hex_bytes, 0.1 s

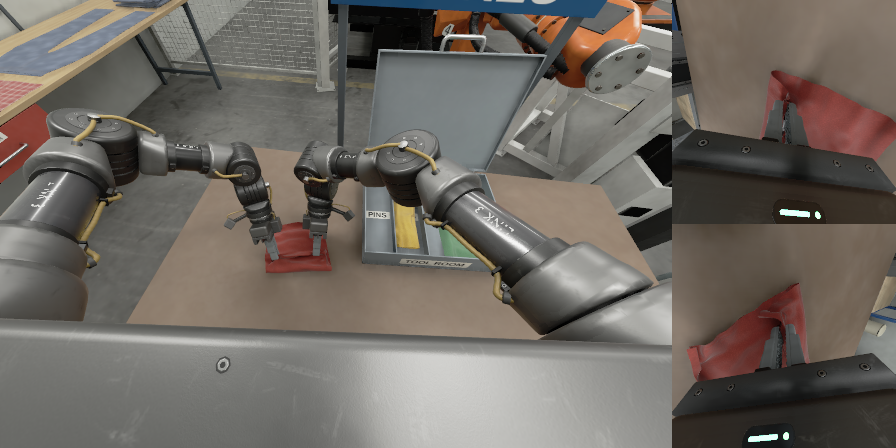R -59 635 302, -11 85 -52, 6 -51 -86, 8. L -185 636 289, 17 85 -50, -5 52 85, 6. Base. Head 2 58. Camera 1492, 0 85 53, 100 0 0

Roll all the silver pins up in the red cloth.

7FE7FB8037F27F9805EF8801807807800800800F0E800800800800800
